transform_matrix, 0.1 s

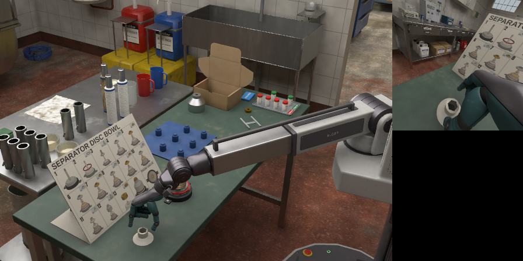R 684 615 59, -8 34 -94, 98 21 0, 39, tips 15 7 122, 15 87 123, 6 36 87, -9 32 78, -18 32 70. Base. Camera 96 1568 1077, 33 -80 -51, -92 -39 1
matrix: -0.197 0.978 -0.076 0.684 0.918 0.211 0.336 0.615 0.345 -0.003 -0.939 0.059; gripper: 0.039; thumb: 0.015 0.007 0.122; index: 0.015 0.087 0.123; middle: 0.006 0.036 0.087; ring: -0.009 0.032 0.078; little: -0.018 0.032 0.070
base: 0.000 0.000 0.000

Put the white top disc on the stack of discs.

matrix: -0.197 0.978 -0.075 0.684 0.918 0.211 0.337 0.615 0.345 -0.003 -0.939 0.042; gripper: 0.027; thumb: 0.015 0.016 0.122; index: 0.015 0.079 0.123; ring: -0.008 0.031 0.077; little: -0.018 0.033 0.071
